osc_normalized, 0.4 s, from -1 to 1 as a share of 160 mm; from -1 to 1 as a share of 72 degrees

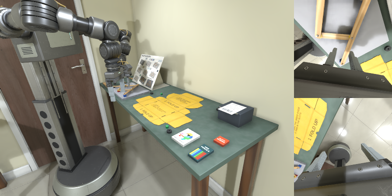R 553 -213 1000, 0 0 -100, 0 -100 0, 110. L 387 273 891, 1 0 -100, 100 -8 1, 39. Base. Camera 890 -866 1261, -26 89 -38, 97 24 -10

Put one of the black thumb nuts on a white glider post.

[0.000, 0.000, 0.000, 0.000, 0.000, 0.000, -1.00, -0.354, 0.418, -0.021, -0.001, 0.003, 0.203, 0.27, 0.000, 0.000, 0.000]
